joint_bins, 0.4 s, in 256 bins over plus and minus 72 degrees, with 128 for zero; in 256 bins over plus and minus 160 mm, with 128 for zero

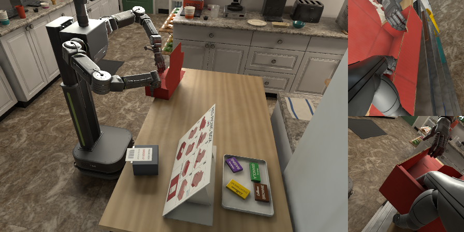R joints 77 41 -90 86 118 -62 -60, 498 -106 912, -11 3 -99, -9 100 4, 32, tips 12 17 104, 18 61 105, 3 62 105, -11 62 102, -23 64 91. L joints 103 61 -121 116 96 -33 -14, 463 174 935, 0 0 -100, -47 88 0, 81, tips 13 22 97, 17 -101 97, 3 -101 98, -11 -101 95, -24 -98 78. Torso joints 732. Base. Camera 847 -1320 1757, -13 76 -63, 98 19 3

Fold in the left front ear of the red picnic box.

128 128 128 128 128 128 128 101 128 128 128 128 128 128 128 128 128 128 128 128 128 128 128 129 133 126 140 113 128 143 255 128 128 128 128 128 128 128 128 128 128 128 128 128 128 128 128 128 128 128
